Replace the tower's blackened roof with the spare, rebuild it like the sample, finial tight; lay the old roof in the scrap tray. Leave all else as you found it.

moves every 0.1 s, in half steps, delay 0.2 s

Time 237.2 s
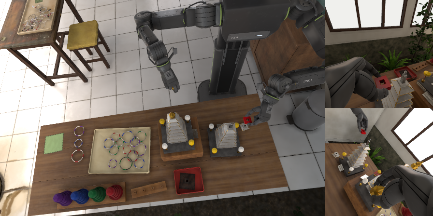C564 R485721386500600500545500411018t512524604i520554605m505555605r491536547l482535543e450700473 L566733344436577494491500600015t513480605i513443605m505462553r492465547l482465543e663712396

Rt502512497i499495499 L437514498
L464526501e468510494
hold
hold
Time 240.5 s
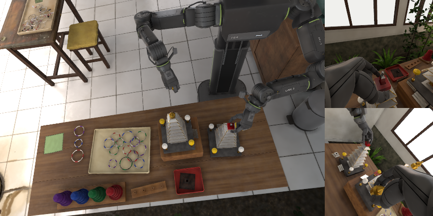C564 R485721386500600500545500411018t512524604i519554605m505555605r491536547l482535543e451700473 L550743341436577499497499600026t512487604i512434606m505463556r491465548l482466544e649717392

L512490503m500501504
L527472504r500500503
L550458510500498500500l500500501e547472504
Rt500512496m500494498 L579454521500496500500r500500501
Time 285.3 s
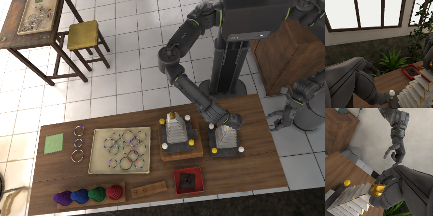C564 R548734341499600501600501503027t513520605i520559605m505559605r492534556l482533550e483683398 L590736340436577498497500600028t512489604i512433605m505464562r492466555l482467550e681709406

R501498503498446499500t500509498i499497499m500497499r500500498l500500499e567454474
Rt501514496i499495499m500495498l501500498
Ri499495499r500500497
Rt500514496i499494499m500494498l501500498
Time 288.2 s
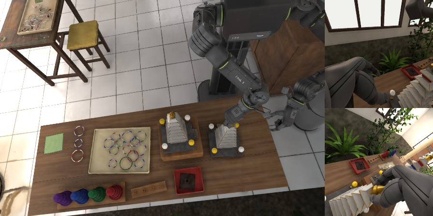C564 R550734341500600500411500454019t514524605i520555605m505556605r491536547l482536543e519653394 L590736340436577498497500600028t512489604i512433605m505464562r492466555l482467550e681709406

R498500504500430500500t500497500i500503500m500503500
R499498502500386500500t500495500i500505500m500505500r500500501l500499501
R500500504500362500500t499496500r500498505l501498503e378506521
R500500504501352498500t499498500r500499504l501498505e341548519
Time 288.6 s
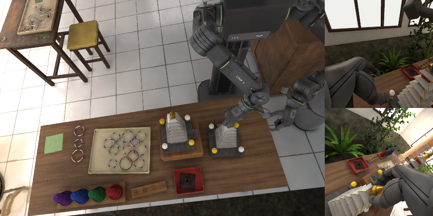C564 R549733341500600500412500452025t514520605i520557605m505558605r491536547l482536543e519651395 L590736340436577498497500600028t512489604i512433605m505464562r492466555l482467550e681709406

R497498505501350498500r500498504l500499503e327582522
R497498503498350499500r500498503
R495498502498352499500r500499503l500500501e371578537
R497498503498354499500
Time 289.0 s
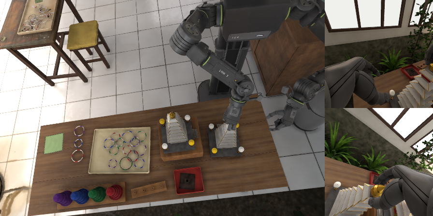C564 R550734341500600502471502404032t513517605i520561605m505561605r491534551l482533547e498655398 L590736340436577498497500600028t512489604i512433605m505464562r492466555l482467550e681709406

R499498502497360497500l500500501
R499494497497364497500r500501501l500500501e455578508
R500494496498366495500l500500501
R499496497498362495500r500500501l501500501
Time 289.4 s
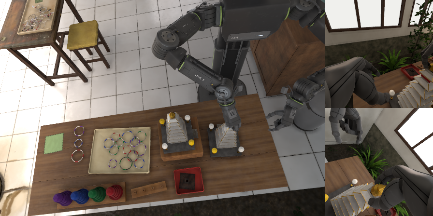C564 R549734342498600502550503413032t513517605i520561605m505561605r491533554l482533548e481665404 L590736340436577498497500600028t512489604i512433605m505464562r492466555l482467550e681709406

R500498500501356494500
R501498503501358494500t500505499i500496500m500497500l501499501e560562451
R503496503501376494500t500506499i500495500m500496500
R505496504500396496500t500505500m500496500e576516455
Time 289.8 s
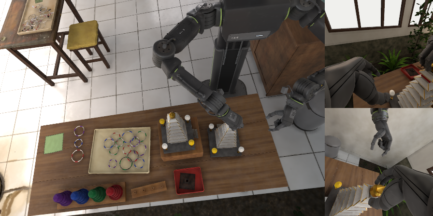C564 R549734341498600501595503470032t513517605i520561605m505561605r492534555l482533549e479680401 L590736340436577498497500600028t512489604i512433605m505464562r492466555l482467550e681709406

R504498506499412497500t500503500i500495500m500496500e579492457
R502498505498428499500t500503500i500497500m500496500e577460467
R499498502498454499500i500499500m500499500
Rt500508498i499498499m500498499r500501498l500501499
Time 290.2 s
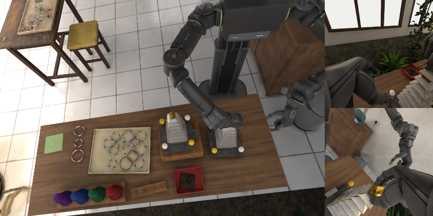C564 R549733341500600500596500527023t513522604i520557605m505557605r492533555l482532550e489684394 L590736340436577498497500600028t512489604i512433605m505464562r492466555l482467550e681709406

Rt501513496i499496498m500496498r500500497l500500498
R498498504499498502500t500510497m500497498
Rt500508498i500496499m500496499r500500498l501500498
R501498503499502502500r500500498l501501498
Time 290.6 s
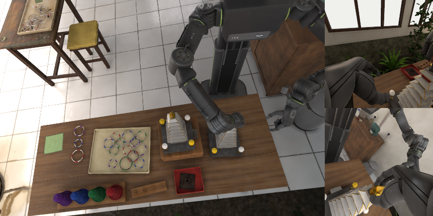C564 R549733341501600500586499551019t513523604i520554605m505555605r492534554l482533549e496679391 L590736340436577498497500600028t512489604i512433605m505464562r492466555l482467550e681709406

R501498503499538502500r500500498e474488512
R500498504500582500500r500500498l500500498
R498498504500620500500
R498498504500640500500t500509498i499495499r500500498l500500498
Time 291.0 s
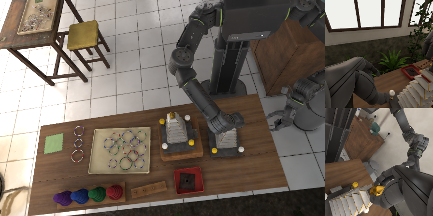C564 R549734341500600500588500548019t513523604i520554605m505555605r492534551l483534546e495679392 L590736340436577498497500600028t512489604i512433605m505464562r492466555l482467550e681709406

R498498504499642497500t501510498m500496499r500500498
R501498503499640497500t501511497i498494499m500494498r500501498e477410545
R503498503497626497500i498493498l500501499
R503498503497610497500t502511497
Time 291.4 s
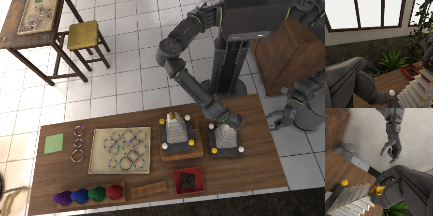C564 R549734341498600500599502490018t512524604i521555605m505555605r492533550l482533544e483672400 L590736340436577498497500600028t512489604i512433605m505464562r492466555l482467550e681709407

R498498504499594497500r500501499e577386514
R498498504501588498500i499495499l500501499e558430507
R498498504500600500500t502510498m499496499e524492491
R499498502498620499500t502511497i499494498m499494498r499501499e505536476
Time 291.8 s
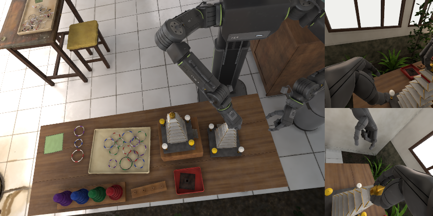C564 R549734341499600500566501425018t512524604i520554605m506555605r492534548l482534543e489652405 L590736340436577498497500600028t512489604i512433605m505464562r492466555l482467550e681709406

R497498501496636500500i499493498e507568457
R498496499496646500500e533566447
R497498501497650501500r500501500e575536447
R499498502499650502500e625488458
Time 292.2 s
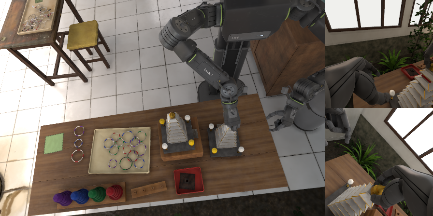C564 R549734341499600502513502401018t513525604i520555605m505555605r491536547l482535542e492653402 L590736340436577498497500600028t512489604i512433605m505464562r492466555l482467550e681709406

R498498504499650502500e652466471
R498496504497644501500t500510498i499495499m500497499e651472479
R498496504497610501500t500504499i500498499m500499499
R498496504497564501500t500499500i500501500m500501500e567500493
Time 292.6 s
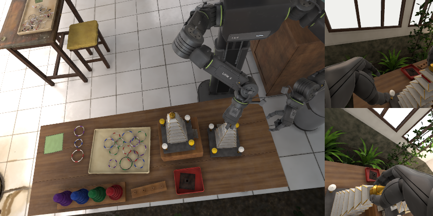C564 R549734341500600501436501423018t514523604i520554605m505554605r491536547l482535542e507654395 L590736340436577498497500600028t512489604i512433605m505464562r492466555l482467550e681709406

R498498504499528502500i500501500m500501500
R498498504500504500500t501498500i500502500m500501500
R498498504500462500500t501498500i500502500m500502500
R499498502500414500500t501495500i500505500m500505500r500499501l500500501e449478516
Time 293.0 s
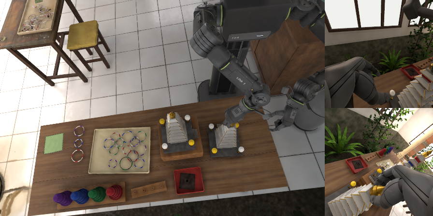C564 R549734341500600500408500462021t513522604i520555605m505556605r491536547l482535542e520653394 L590736340436577498497500600028t512489604i512433605m505464562r492466555l482467550e681709406

R497500503500376500500t500496500r500498503l500499503
R497500505500358500500t499497500r500497504l501497503e367516520
R499500506501352498500i499502500m500502500r500499505l500499503e331564519
R498498504499350497500e328586524
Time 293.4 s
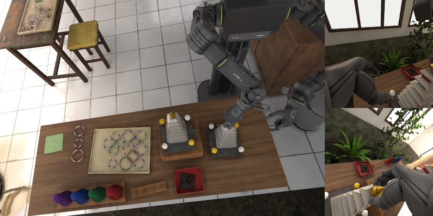C564 R549733341500600500425500433029t514518604i521560605m505560605r492535548l482535544e515650396 L590736340436577498497500600028t512489604i512433605m505464562r492466555l482467550e681709406

R496498500499350497500r500499503l500500501e351586533
R495498502498352499500m501500500r500500502l500500501e382574536
R497496503496358498500r500500502l500500501
R499496502497366497500l500500501
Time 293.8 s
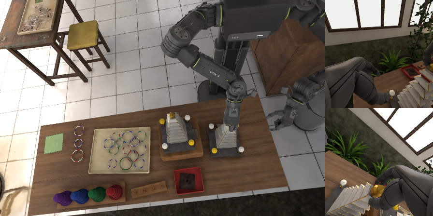C564 R549734341500600502498502400032t513517604i520562605m505562605r492534553l482534546e490659400 L590736340436577498497500600028t512489604i512433605m505464562r492466555l482467550e681709406

R499496497497370497500r500500501l500500501e461582504
R499496497497368497500l501500501
R499498497500362496500l501500501
R500498500501354494500l500500501
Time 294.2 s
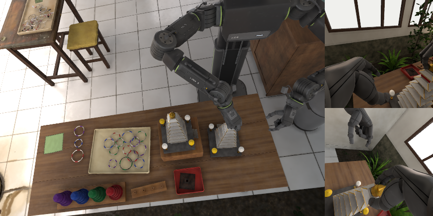C564 R549734342498600501568503426032t513517604i520562605m506561605r492534555l481533548e479669404 L590736340436577498497500600028t512489604i512433605m505464562r492466555l482467550e681709407

R501498503501360494500t500505500i500495500m500496500l500499502e565552450
R505496504501380494500
R505496504500402496500t500505500i500495500m500496500e575510457
R504498506499414497500t500504500i500496500m500496500e580482460
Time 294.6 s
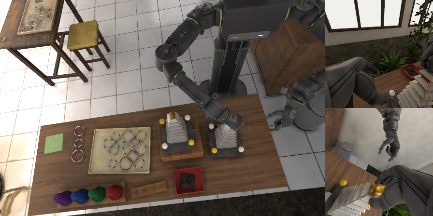C564 R549734341498600501600502494030t513518604i520561605m506561605r492534555l482533549e482683399 L590736340436577498497500600028t512489604i512433605m505464562r492466555l482467550e681709406

R500498504498434499500i500499500m500499500e574458468
R499496502498458499500t500507498i500497499m499498499r500500499l500501499
Rt501513496i500496498m499496498r500500497l501500498
R499496502499494502500i499495498l501500498
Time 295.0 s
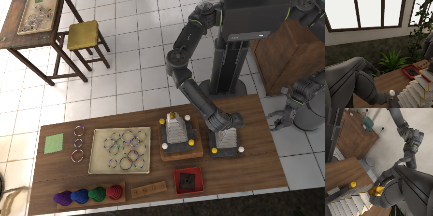C564 R549734341501600500590499544022t513521605i520555605m506556605r492534555l482532550e493682392 L590736340436577498497500600028t512489604i512433605m505464562r492466555l482467550e681709406

Rt500512497i499494499m500495499l501500498
Rr500500498l501500498
Rr500500498
Rm500495498r500500498l500500498
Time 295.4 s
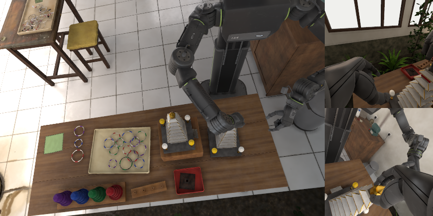C564 R549734341501600500586499551018t514524604i520555605m505555604r492533553l483533548e496679391 L590736340436577498497500600028t512489604i512433605m505464562r492466555l482467550e681709406

Rr500500498l500500498
R500498504
Rr500501498l500501498
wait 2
R501498503500546500500
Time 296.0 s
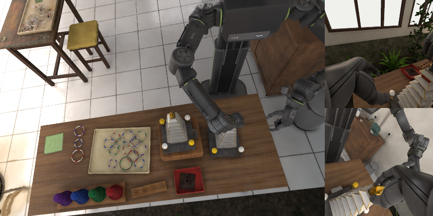C564 R549734341500600500586500551018t513524604i520554605m505555604r492534549l482533544e496679391 L590736340436577498497500600028t512489604i512433605m505464562r492466555l482467550e681709407

R500498504500592500500t500512496r500501499l500501499
R500498504500630500500
R500496504498644499500
R501498503498646499500e453416553
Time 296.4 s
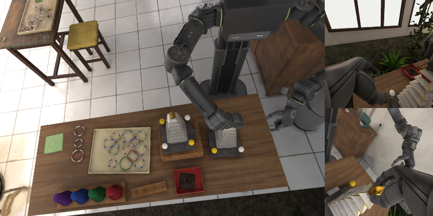C564 R549734341499600500594501534018t513524604i520554605m505554604r492534548l482534543e491678393 L590736340436577498497500600028t512489604i512433605m505464562r492466555l482467550e681709406

R504498502497642497500t501511497i499494498r499501499
R503498503497624497500e556350530
R500496504497604497500e574370521
R498496504499588497500e565410512
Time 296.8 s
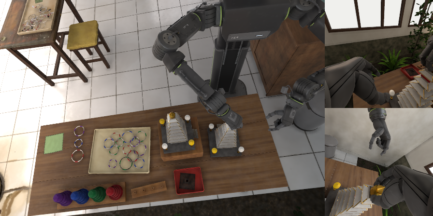C564 R549734341498600500586502448018t512524604i520554605m505555604r492535547l482535543e482666402 L590736340436577498497500600028t512489604i512433605m505464562r492466555l482467550e681709407

R498498504501582498500e540458503
R498498504501598498500e514506489
R499498502498622499500t503512497e503544470
R498496499496640500500e510568454
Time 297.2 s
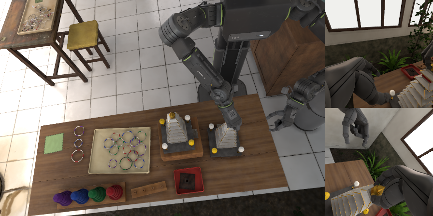C564 R549734341499600501555501417018t511524604i520554605m505555604r491536547l482535543e492649405 L590736340436577498497500600028t512489604i512433605m505464562r492466555l482467550e681709406

R498496499496642500500
R499496502496606500500
hold
hold
